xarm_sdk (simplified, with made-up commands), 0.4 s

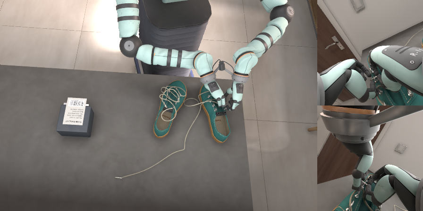R 601 44 80, 47 30 -83, 88 -6 47, 0, tips 15 32 91, 16 43 92, 5 38 53. L 600 63 77, 10 -33 -94, -99 0 -11, 7, tips 15 -25 91, 15 -54 92, 5 -36 62. Base. Camera 917 -356 1014, -36 14 -92, 23 97 6
right.set_servo_cartesian([601.0, 44.2, 80.4, 150.3, -17.1, 95.6])
right.set_gripper_position(0)
right.move_thumb(14.8, 32.0, 90.6)
right.move_index(15.8, 43.3, 92.1)
right.move_middle(5.3, 37.6, 53.0)
left.set_servo_cartesian([600.2, 63.3, 77.1, -173.6, -19.1, -92.3])
left.set_gripper_position(75)
left.move_thumb(14.6, -25.4, 90.5)
left.move_index(14.7, -53.9, 92.1)
left.move_middle(5.3, -36.3, 62.2)
base.move(0.0, 0.0, 0.0)

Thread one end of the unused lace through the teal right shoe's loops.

right.set_servo_cartesian([601.0, 44.3, 80.3, 150.3, -17.1, 95.6])
right.move_thumb(15.7, 37.8, 87.6)
right.move_index(16.9, 38.2, 88.9)
right.move_middle(5.3, 37.4, 53.6)
left.set_servo_cartesian([600.1, 62.6, 76.5, -174.7, -19.1, -92.0])
left.set_gripper_position(0)
left.move_thumb(14.6, -29.4, 90.5)
left.move_index(15.8, -45.3, 92.2)
left.move_middle(5.3, -36.4, 62.4)
base.move(0.0, -0.1, 0.0)
